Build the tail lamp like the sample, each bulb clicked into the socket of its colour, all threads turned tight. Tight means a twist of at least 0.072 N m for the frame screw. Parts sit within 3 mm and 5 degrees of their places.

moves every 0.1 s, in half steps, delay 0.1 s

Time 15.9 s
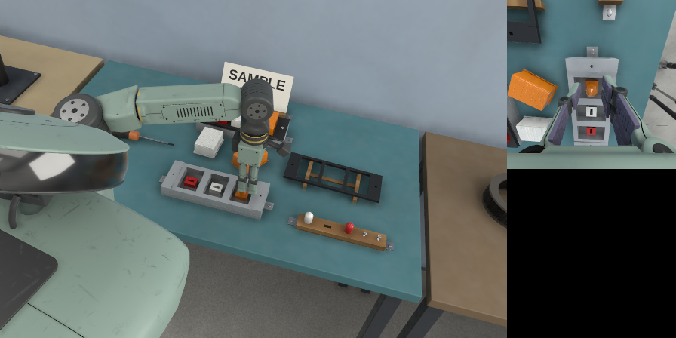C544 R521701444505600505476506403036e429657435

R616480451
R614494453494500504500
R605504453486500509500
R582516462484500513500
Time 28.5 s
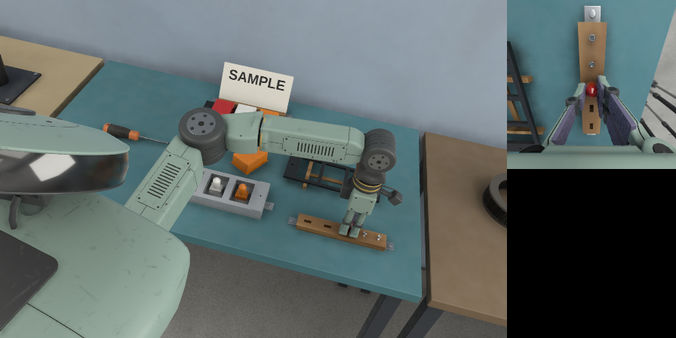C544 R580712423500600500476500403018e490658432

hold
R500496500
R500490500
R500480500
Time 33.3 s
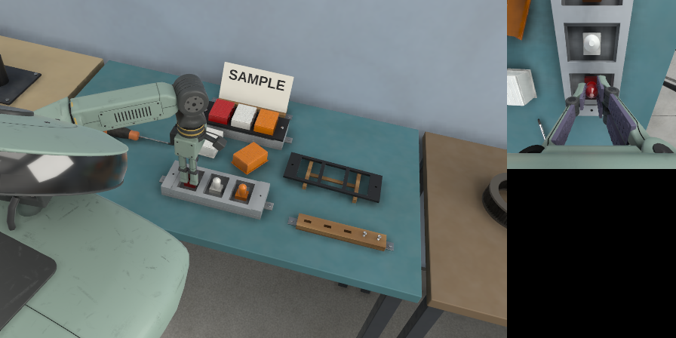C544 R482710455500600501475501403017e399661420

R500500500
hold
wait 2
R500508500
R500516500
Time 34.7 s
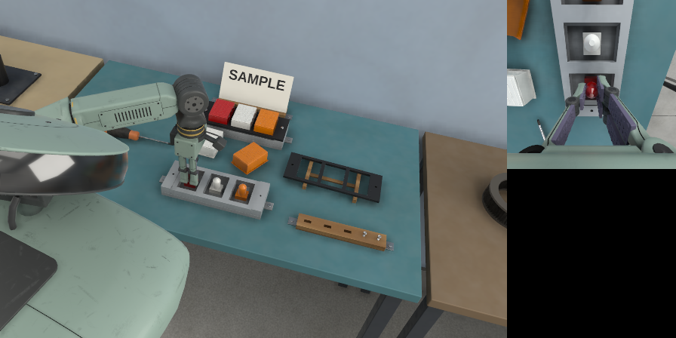C544 R481710455500600500475500403017e399661420

R500496500
hold
hold
R500500500
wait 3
R500500500500500500518
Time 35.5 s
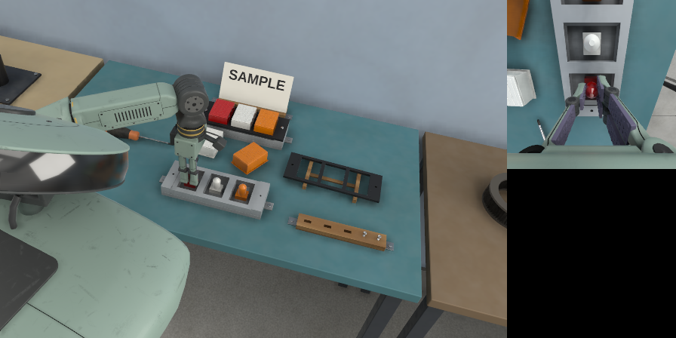C544 R481710455500600500475500403017e399661420

hold
hold
hold
hold
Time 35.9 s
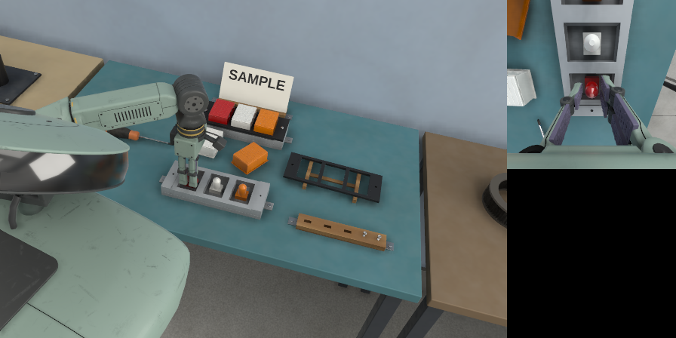C544 R481710455500600500475500403034e399661420

hold
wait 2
R500488500500500500540
R498476499500498500540
R486464503504492501540
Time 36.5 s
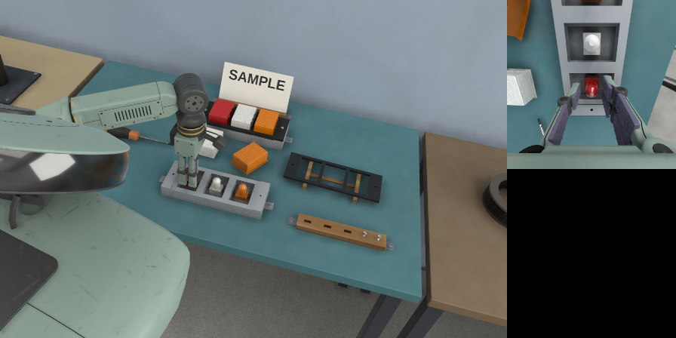C544 R481709455500600500475500403038e399661420

R469458507509484504540
R439458512518472503540
R414464517527460502540
R388472522530448499500
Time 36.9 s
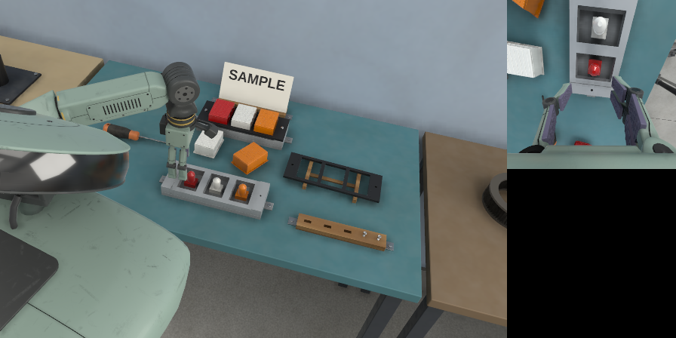C544 R473701457498600509490509401071e395656415

R378478525530442495500
R370484528527440487500
R373490527523442481500
R373496527518442477500
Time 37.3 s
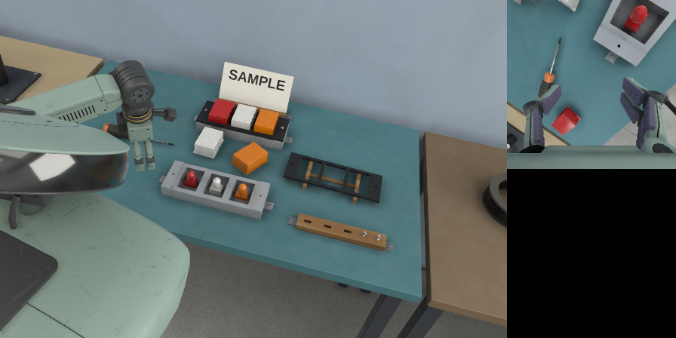C544 R448696462497596528530527409097e380655395

R373500527513442473500
R373504527506442470500
R372510529501444466500
R386518528494450465500
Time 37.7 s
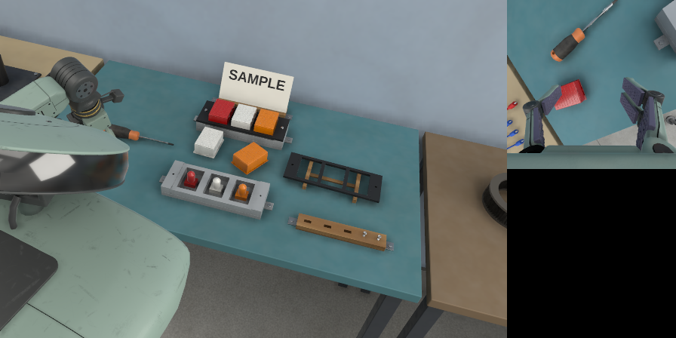C544 R422696468503594534570523432097e370663378

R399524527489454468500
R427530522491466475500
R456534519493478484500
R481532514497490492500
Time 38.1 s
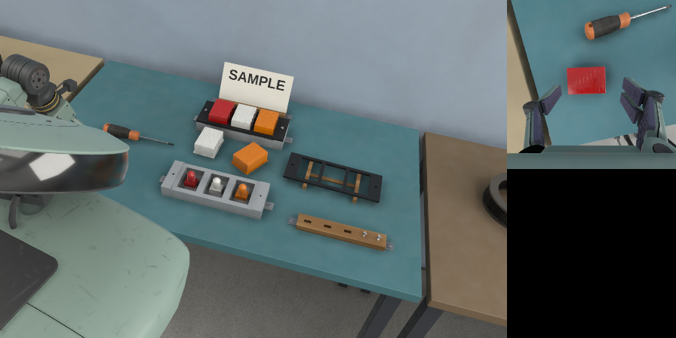C544 R403702473514594531589502454097e367671372

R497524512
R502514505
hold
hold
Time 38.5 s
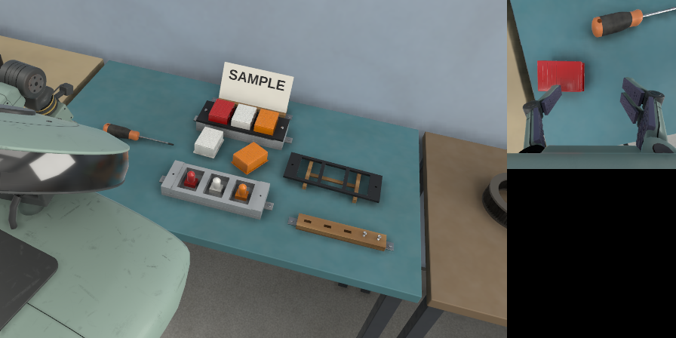C544 R402706475515594530590500456097e367674373

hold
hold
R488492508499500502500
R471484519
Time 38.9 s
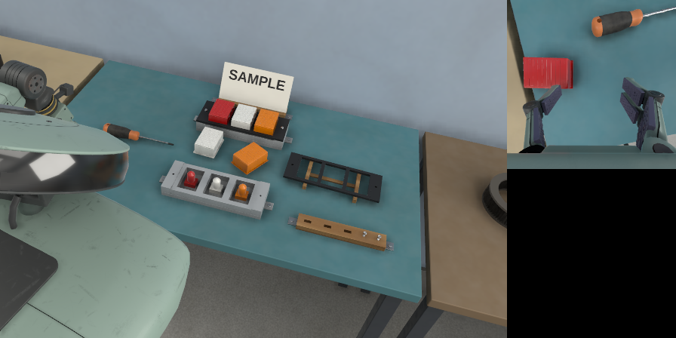C544 R402706475515594530590500456097e367674373

R443480535501500503500
R421482548501502503500
R424496550501502498500
R444510544501502496500
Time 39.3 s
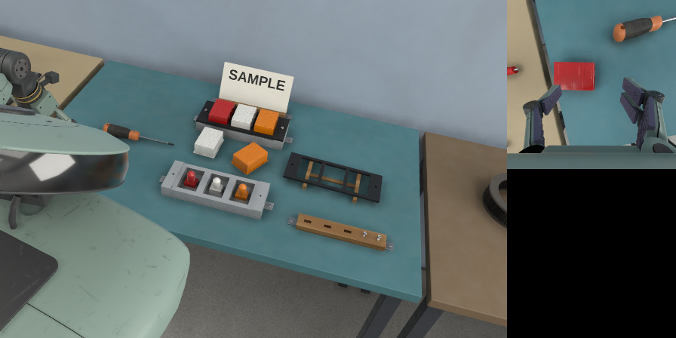C544 R390702482514594530590501456097e368672377

R474522528
R494522515
R502514505
hold
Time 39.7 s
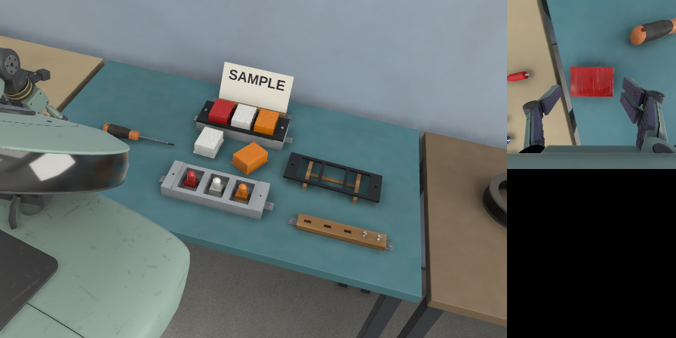C544 R385706488516594531589500455097e370674382

hold
R501508503
R502518505
R506532511
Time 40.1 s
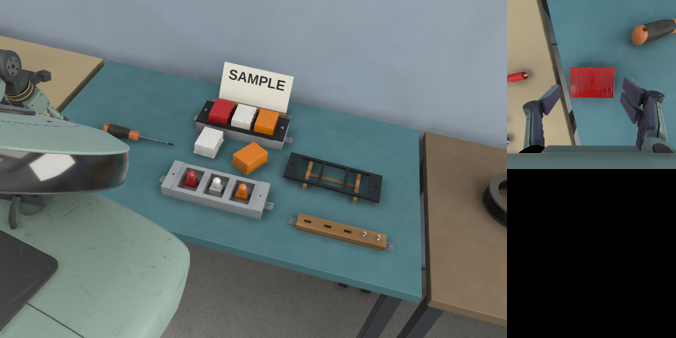C544 R385707488515594531589500455097e370674382

R508540512
R506538511e503528510
R503524508e499520508
R503512503
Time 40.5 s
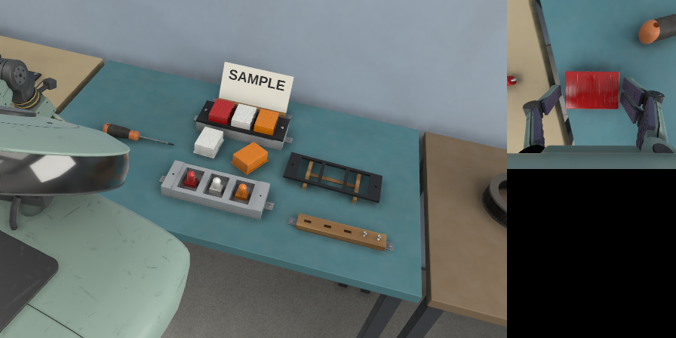C544 R386714490515594531589500455097e370678384

hold
hold
hold
R500500500500502500478
hold
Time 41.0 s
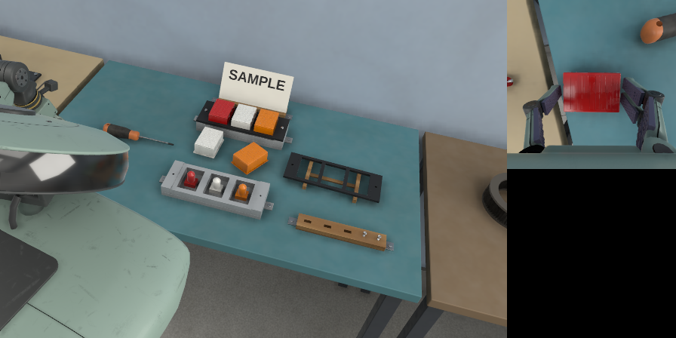C544 R386715490515594531589500455097e370679384

R500500500500500500500
hold
hold
hold
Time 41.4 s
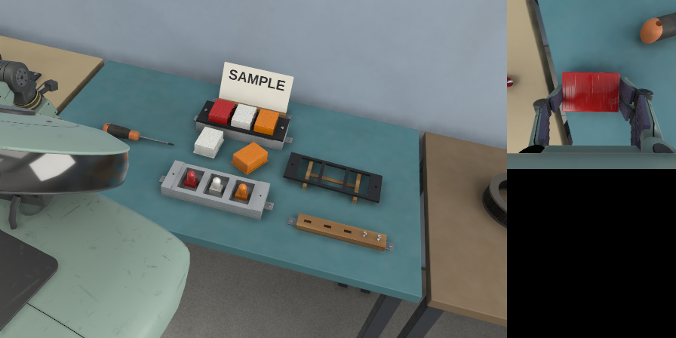C544 R386715490516594531589500455082e370679384

hold
R500500500500500500494
R500500500
R500492500
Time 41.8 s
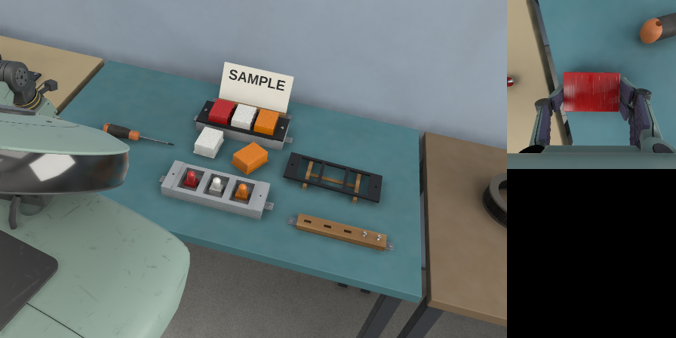C544 R386715490516594531589500455079e370679384

R502478501
R510458497502504505500
R523442492504508510500
R552430482506518522500
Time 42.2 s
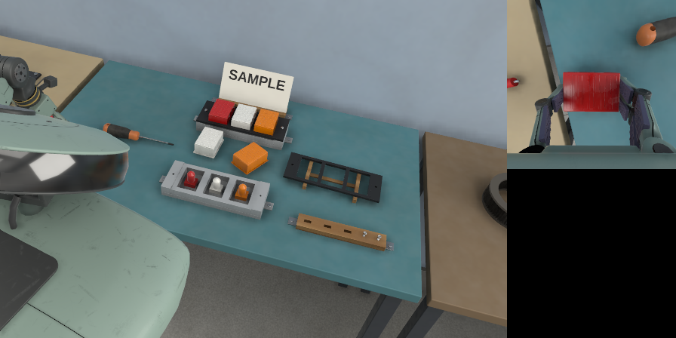C544 R387711490515594531589501454079e370677384

R581430470509528532500
R605438462509538538500
R618448457505542536500
R625462455498546532500
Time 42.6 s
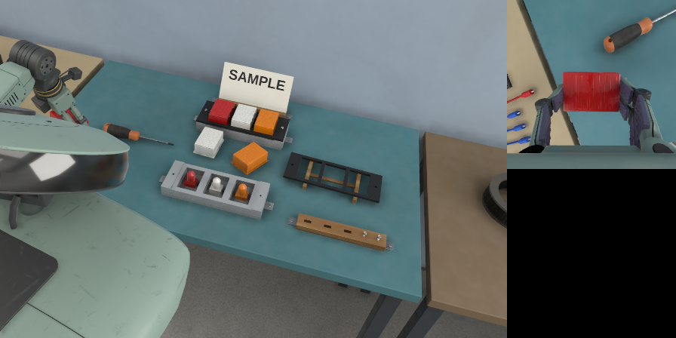C544 R402697485501593536577522440079e371666382

R631470453493548527500
R631476453487550521500
R631482451482552512500
R633488452480554503500
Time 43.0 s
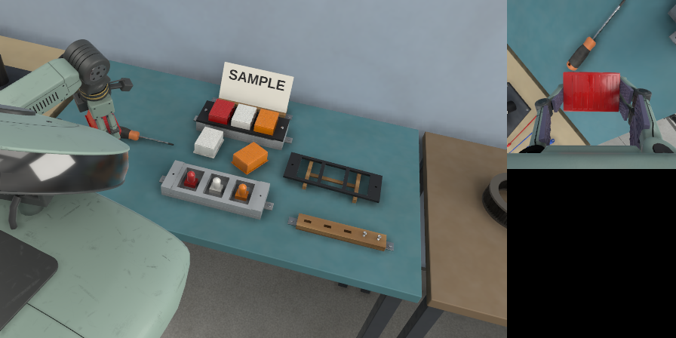C544 R428690475493594534547533418079e375656387

R636492451476556495500
R636498451471556486500
R635504453470558477500
R625510455471554469500
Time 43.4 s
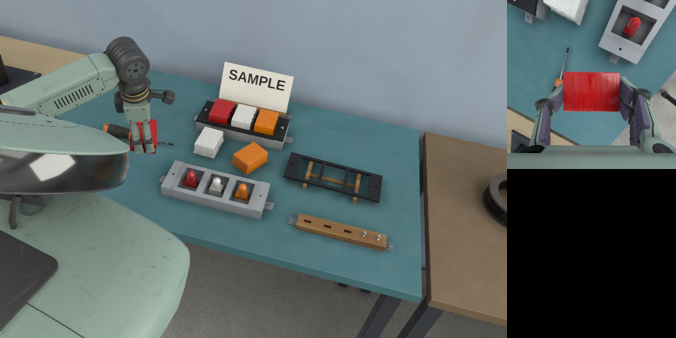C544 R455689465505598519512518402079e383654400

R616516458474548464500
R585524469480536468500
R557530482486524475500
R528530490493512486500
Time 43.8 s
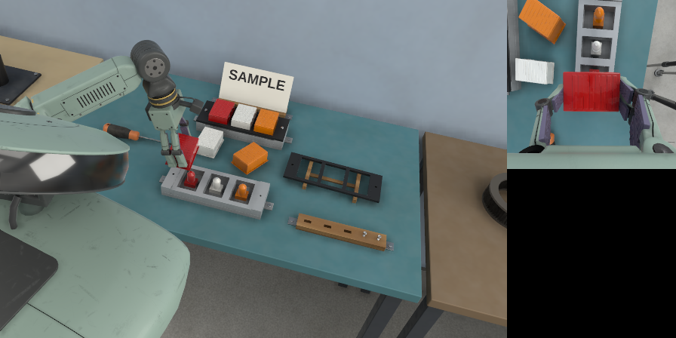C544 R478692456528596496481502402079e389664412

R508526497
R500516500
hold
hold
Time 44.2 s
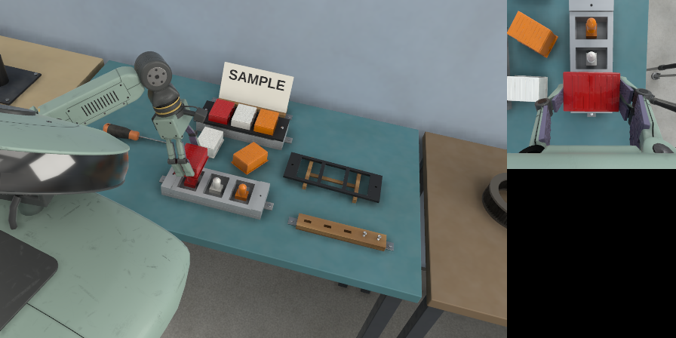C544 R481697455533594492475500403079e390670413

hold
R500510500
R498522499500498500500
R498536499500498504500
R500544500502498507500
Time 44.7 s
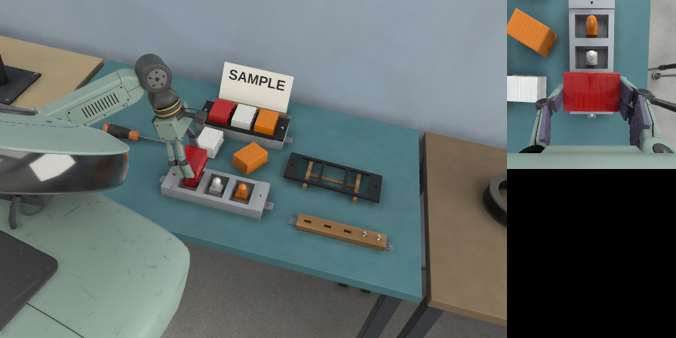C544 R481699455533594492476500403079e389671413

R503542499501500509500
R502530501502500507500
R503516499
R504506500
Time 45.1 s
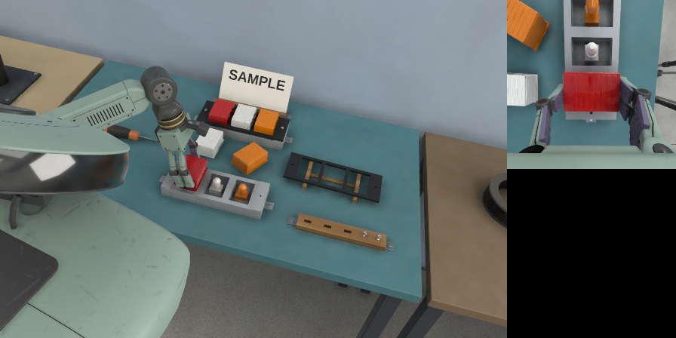C544 R481707455528596493476500403079e390673414

R503504499500500496500
R500504500499500491500
R498506499498500488500
R497506501497500490500
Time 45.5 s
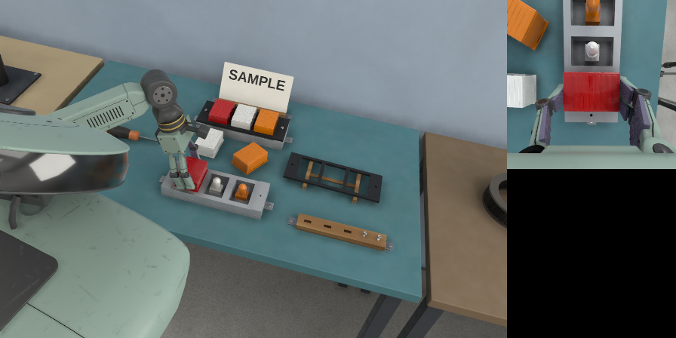C544 R481708455530595493477500403079e389675413

hold
hold
hold
R500500500500500500519
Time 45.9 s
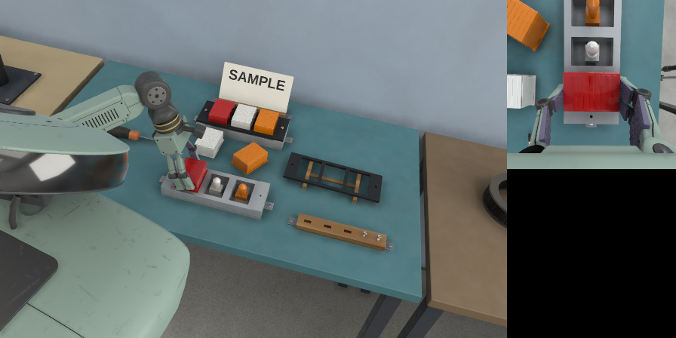C544 R481709455534594492477500403079e388677412

hold
hold
hold
hold
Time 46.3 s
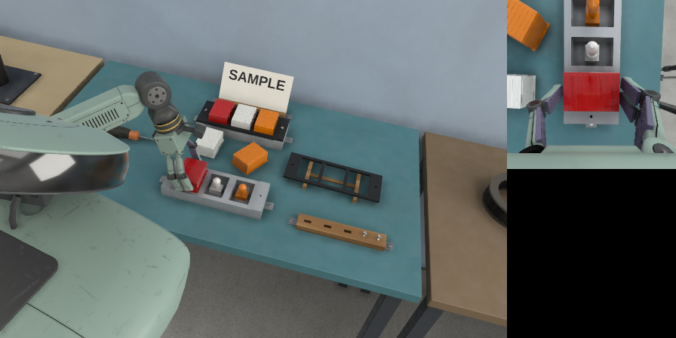C544 R481709455534594492477500403097e388677412

hold
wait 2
R498492499500500500494
R496484500
R495470502
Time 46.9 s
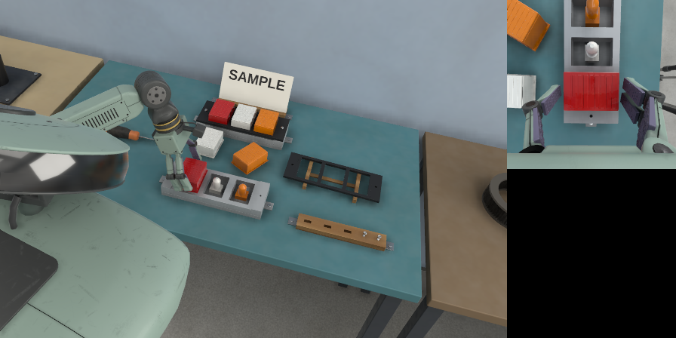C544 R481708455534594492477500403097e388677412

R494462504
R494454515505500504500
R496454533512500509500
R500462565520500514500
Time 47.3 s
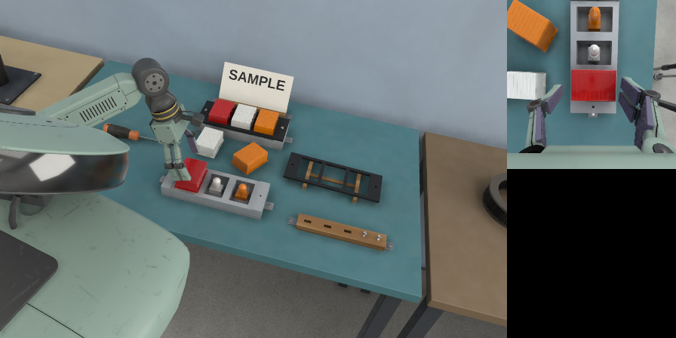C544 R479700457533594494477502403092e388673412

R506478593522500515500
R511496612515502510500
R517512614505504504500
R519524609493506497500
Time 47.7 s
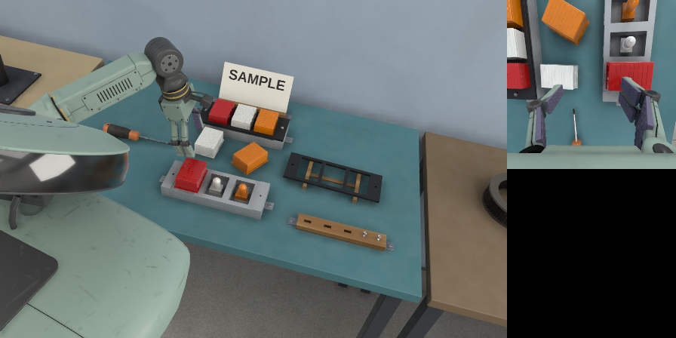C544 R481696476525597504475511404092e396665419

R521530594483506489500
R518534569481504488500
R515534543485504490500
R512530520
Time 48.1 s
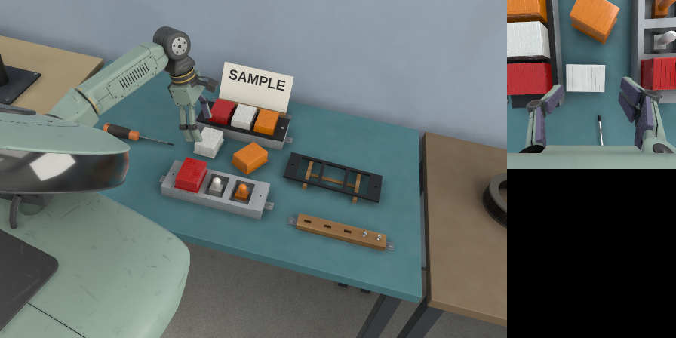C544 R485702493531595492472501404092e410668429

R509524504499500497500
R505514498
hold
hold
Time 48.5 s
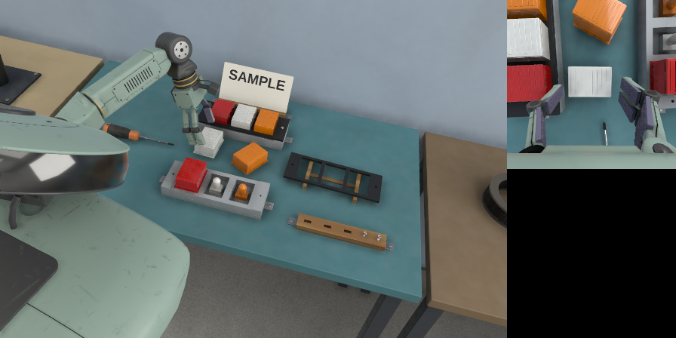C544 R486706494532594490471500404092e413672431

hold
R504508500
R507518498
R512532498
R514538497
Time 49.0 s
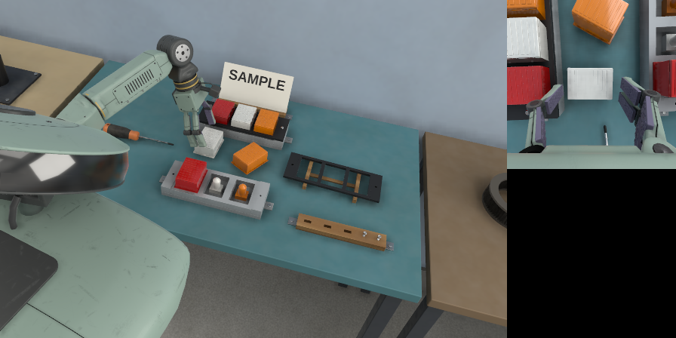C544 R487708494532594490471500404092e413673431

R514536497
R510524497
hold
R501504498
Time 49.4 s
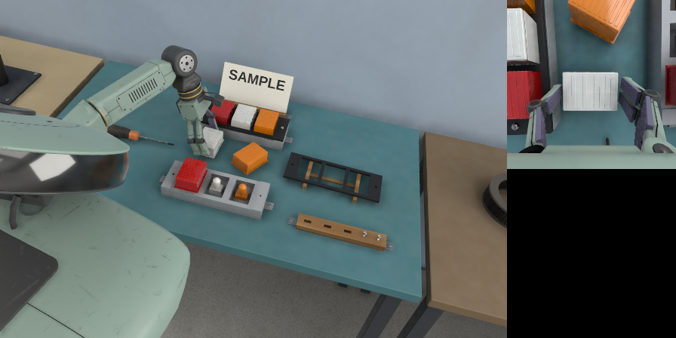C544 R490714494532594490471500404092e413676432

hold
hold
R499500502500500500483
hold
hold
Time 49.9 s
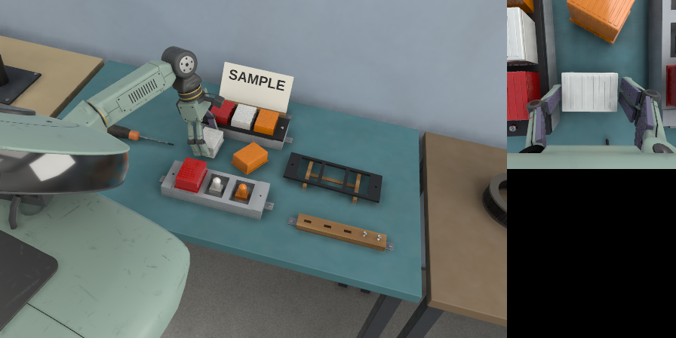C544 R490715493533594490471500404092e413676432

hold
hold
hold
R500498500500500500495
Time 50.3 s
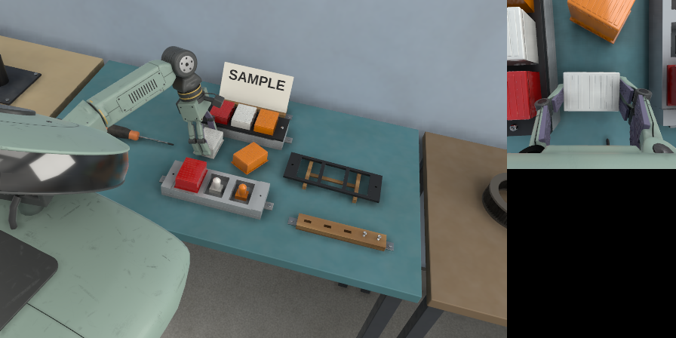C544 R490715494532594490471500404079e413676432

R500490500
R501478498
R503460493
R504442480
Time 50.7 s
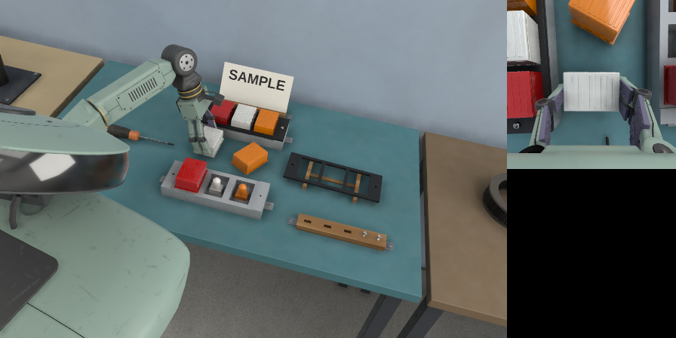C544 R490713493532594490471500404079e413675432

R509426450500498500500
R514424422
R520434396500498500500
R522450380498496499500
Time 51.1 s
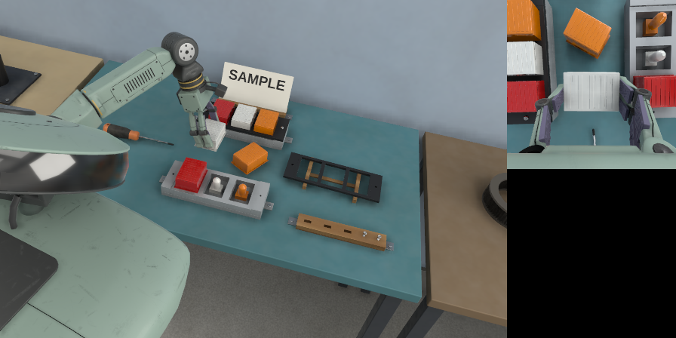C544 R492699484532594491472501404079e410669429

R522472373
R523488378496496499500
R517504403
R512518436
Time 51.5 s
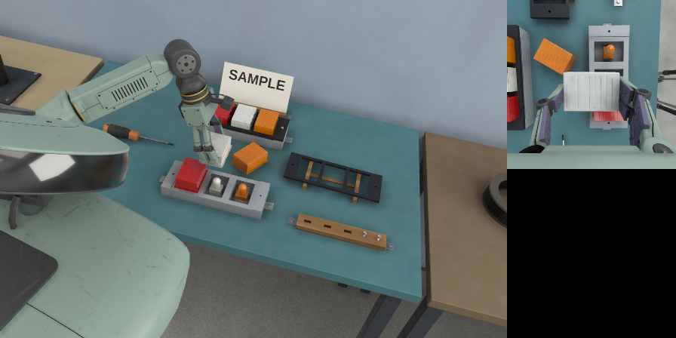C544 R496692460533594493475501403079e401665423

R506524468498500499500
R503524488
R501514498
hold
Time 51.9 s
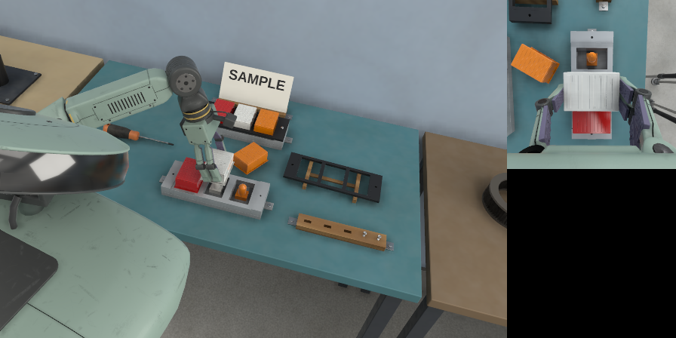C544 R498696451533594492476500403079e399667421

hold
R497510501
R496522500501500503500
R497538501502498507500
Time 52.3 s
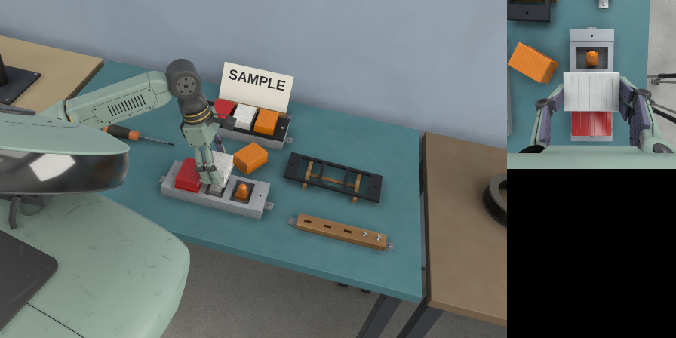C544 R497698451533594492476500403079e398668421

R500544500503498510500
R501540498501500509500
R501528498502500505500
R503516499501500503500
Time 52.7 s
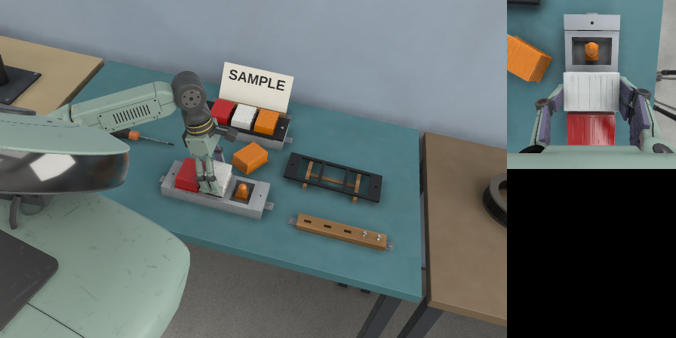C544 R497706451528596493476500403079e399669422

R504506500
R504504500499500497500
R500506500498500493500
R496506500497500490500
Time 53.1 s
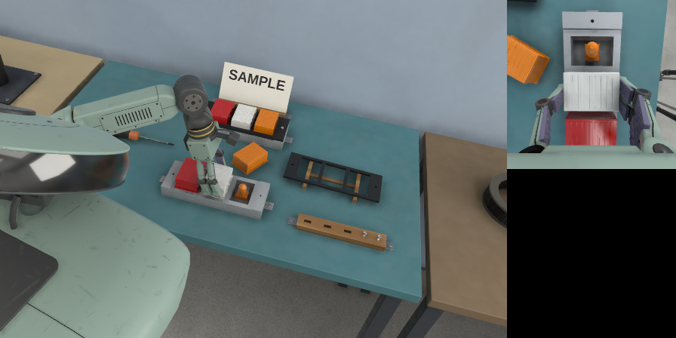C544 R498708451528596493476500403079e399670422

R496504500497500490500
R497504501
hold
R500502500500500500500
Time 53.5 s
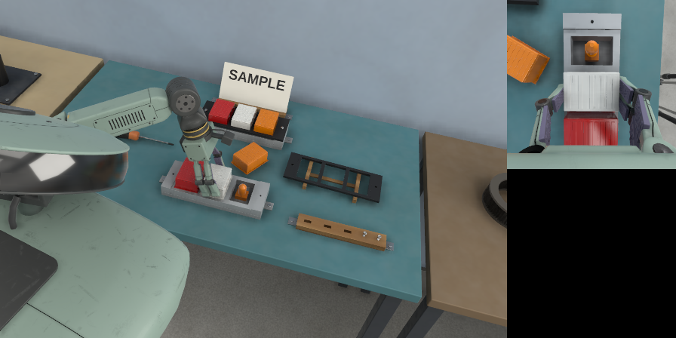C544 R497709451533594492476500403079e397674421

hold
R500502500500500500519
hold
hold
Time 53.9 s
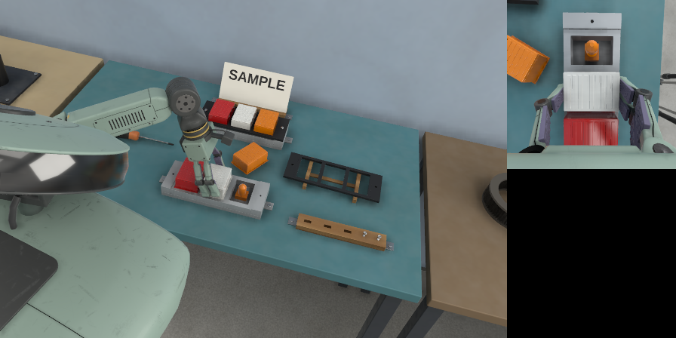C544 R497709451533594492476500403083e397674421

hold
hold
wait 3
R499492502
R497482501
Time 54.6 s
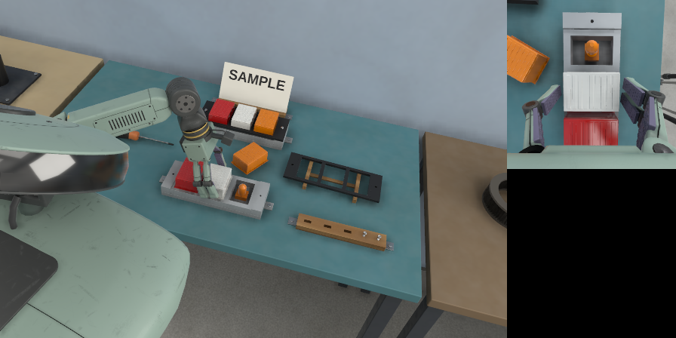C544 R497709451533594492476500403098e397674421

R496470500
R495464502500502500500
R500462515504506501500
R509464532507512503500
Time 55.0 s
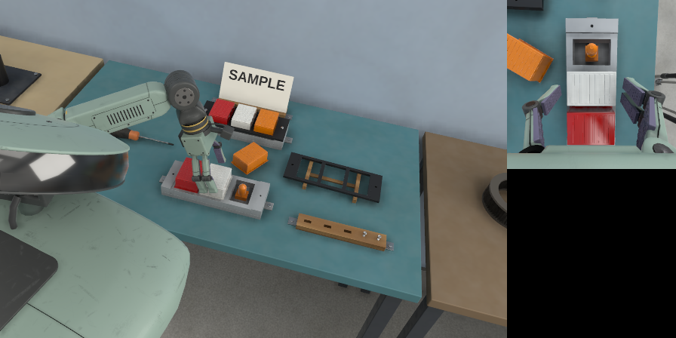C544 R496704451533594492476500403098e397671420

R525470557510522506500
R537476579510532506500
R550486595506540507500
R555498599502544505500
